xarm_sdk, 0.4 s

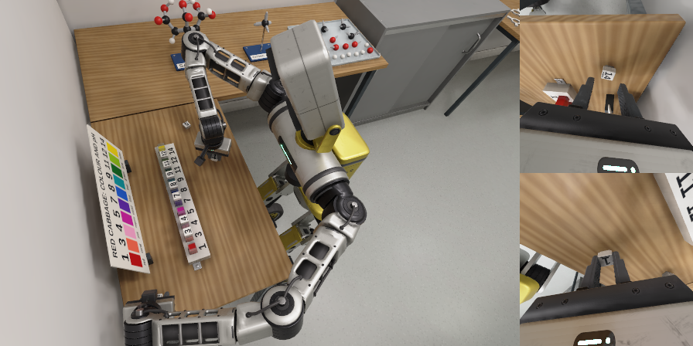R 265 -189 52, -11 -17 -98, 84 -55 0, 23. L 557 207 51, -11 -44 -89, 97 -24 0, 44. Base. Camera 461 401 950, -30 -45 -84, -92 38 13
right.set_servo_cartesian([264.6, -188.8, 52.3, -180.0, 11.6, 56.9])
right.set_gripper_position(175)
left.set_servo_cartesian([557.1, 206.9, 51.2, 179.8, 27.0, 76.2])
left.set_gripper_position(337)
base.move(0.0, 0.0, 0.0)

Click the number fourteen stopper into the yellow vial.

right.set_servo_cartesian([302.0, -123.5, 116.8, -180.0, 12.0, 85.2])
right.set_gripper_position(98)
left.set_servo_cartesian([557.1, 207.0, 51.2, 179.8, 27.0, 76.2])
